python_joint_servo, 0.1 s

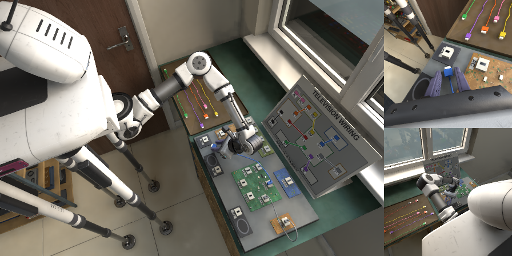R joints -15 108 120 105 -123 -99 -24, 568 -112 50, -43 58 -70, 80 60 0, 32. Torso joints 596. Base. Camera 377 -591 1006, 11 54 -83, 93 -36 -11
arm.servo_j([-0.257, 1.893, 2.093, 1.831, -2.141, -1.729, -0.414])
arm.gripper.move(0.032)
torso.move(0.596)
base.move(0.000, 0.000, 0.000)

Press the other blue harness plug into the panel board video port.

arm.servo_j([-0.261, 1.889, 2.097, 1.833, -2.134, -1.718, -0.423])
arm.gripper.move(0.000)
